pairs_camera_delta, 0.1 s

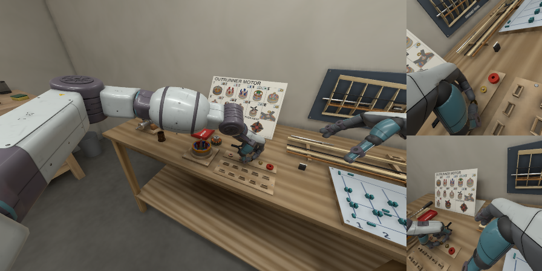R 414 22 449, -66 54 52, 24 -51 83, 119, tips 21 -14 152, 30 130 154, 6 130 155. L 206 107 638, 2 84 55, -85 31 -44, 1, tips 24 -42 132, 27 -72 135, 9 -54 89. Base. Head 29 32. Camera 436, 0 -84 -54

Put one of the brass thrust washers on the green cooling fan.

R: position x=+0 y=+0 z=+0 thumb thumb_x=+0 thumb_y=+0 thumb_z=+0 index index_x=+0 index_y=+0 index_z=+0 middle middle_x=+0 middle_y=+0 middle_z=+0 | L: position x=+0 y=-1 z=-1 grip=-1 thumb thumb_x=+0 thumb_y=-2 thumb_z=-1 index index_x=+0 index_y=+2 index_z=-1 middle middle_x=+0 middle_y=+0 middle_z=-4 | base forward=+0 left=+0 turn_left=+0.0 | head pan=-0.1 tilt=+0.0
